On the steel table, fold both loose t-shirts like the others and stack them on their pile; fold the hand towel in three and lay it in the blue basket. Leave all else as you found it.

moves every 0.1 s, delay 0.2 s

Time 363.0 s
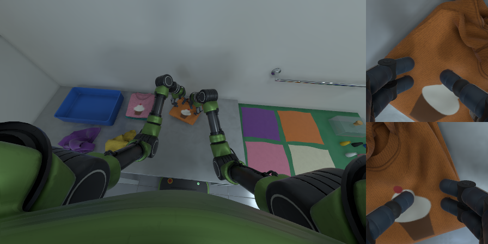C561 R515683369497600503562505422028t500477645i512522647m488522647e544651272 L492683383504600500598496520027t500523645i512478647m488478647e451645297 E505562

R500514498 L500513499
R500509499 L500509499500500500500
R500506499 L500506499
hold
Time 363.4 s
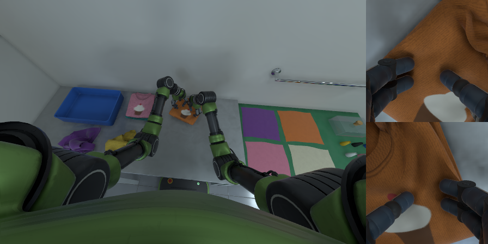C561 R515689369497600502562503422028t500477645i512522647m488522647e544652272 L492689383503600498598497517027t500523645i512478647m488478647e452645297 E505562

R500501499
hold
hold
hold
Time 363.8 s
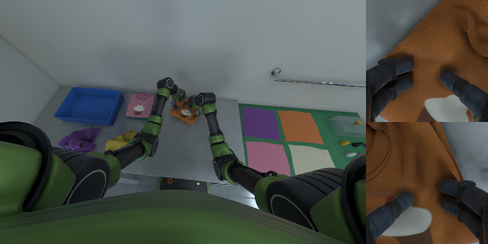C561 R515690369497600502562503422028t500477645i512522647m488522647e544652271 L492690383503600498598497517027t500523645i512478647m488478647e452645297 E505562

hold
R500499498 L499500497500499500500
R499499497500499500500 L498500495
R498500494500497500500 L497500490500497500500
R497500491500495500500 L495499486500495500500
R495500487500493500500 L492499481500492500500
R494499484500491500500i500501500 L490499477500491500500
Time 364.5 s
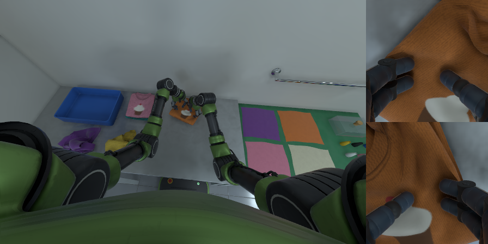C561 R515690368497600502563503423028t500477645i512522647m488522647e544652270 L491690381503600498598497520027t500523645i512478647m488478647e451647294 E505562

R493499482500489500500 L489499474500489500500
R493499482500489500500 L489499472500489500500
R493500481500488500500 L489500471500488500500
R492500481500488500500 L489500471500489500500
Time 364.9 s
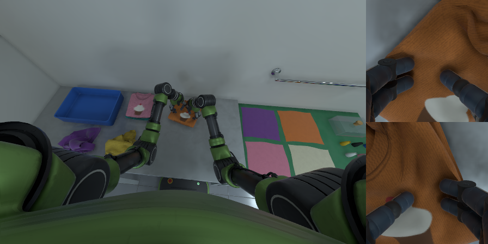C561 R513690364497600501570503429028t500477645i512522647m488522647e544653268 L488690375503600499596497529027t500523645i512478647m488478647e449650288 E505562

R492500481500488500500 L489500470500489500500
R492499482500489500500 L489500471500489500500
R492499482500489500500 L490500471500489500500
R492500482500489500500 L491500473500489501500
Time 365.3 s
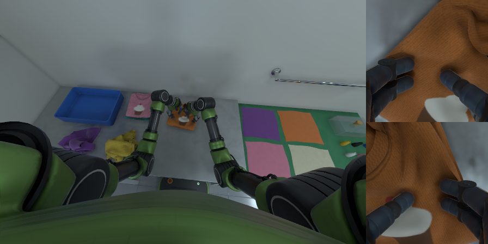C561 R510690357497600501581503441028t500477645i512522647m488522647e545654264 L483690364504600499590497543027t500523645i512478647m488478647e445655273 E505562

R493500485500491500500 L492500476500490501500
R494500487499493501500 L493499480500492500500
R496500491499495501500 L495499486500495500500
R497499494500496500500 L497500491500497500500
